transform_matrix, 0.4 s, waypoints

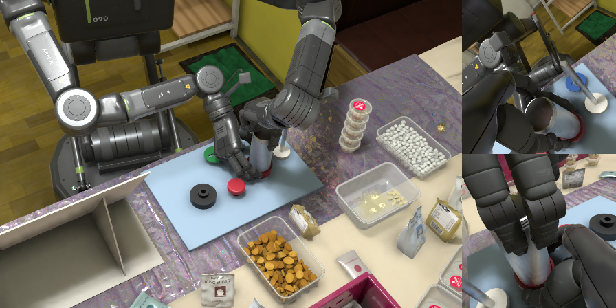R 494 248 28, 36 62 -69, 87 -49 1, 55, tips 15 12 124, 24 82 126, 7 82 125, -10 43 56, -22 42 51. L 498 250 129, -1 0 -100, 97 23 -1, 51, tips 16 -14 124, 24 -80 125, 6 -80 125, -10 -43 56, -22 -41 51. Base. Camera 1321 -130 1139, -60 23 -77, 29 96 6
right matrix: 0.337 0.870 0.360 0.494 0.605 -0.493 0.625 0.248 0.721 0.008 -0.693 0.028; gripper: 0.055; thumb: 0.015 0.012 0.124; index: 0.024 0.082 0.126; middle: 0.007 0.082 0.125; ring: -0.010 0.043 0.056; little: -0.022 0.042 0.051
left matrix: -0.225 0.974 -0.006 0.498 0.974 0.225 -0.002 0.250 -0.001 -0.006 -1.000 0.129; gripper: 0.051; thumb: 0.016 -0.014 0.124; index: 0.024 -0.080 0.125; middle: 0.006 -0.080 0.125; ring: -0.010 -0.043 0.056; little: -0.022 -0.041 0.051
base: 0.000 0.000 0.000

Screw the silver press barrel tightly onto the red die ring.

right matrix: 0.340 0.870 0.356 0.494 0.606 -0.492 0.625 0.249 0.719 0.004 -0.695 0.026; gripper: 0.040; thumb: 0.017 0.046 0.116; index: 0.022 0.063 0.122; middle: 0.006 0.063 0.121; little: -0.021 0.041 0.052
left matrix: -0.900 0.435 0.004 0.497 0.435 0.900 -0.003 0.252 -0.005 -0.001 -1.000 0.129; gripper: 0.058; thumb: 0.015 -0.009 0.124; index: 0.024 -0.083 0.125; middle: 0.006 -0.083 0.125; ring: -0.010 -0.040 0.065; little: -0.021 -0.040 0.056
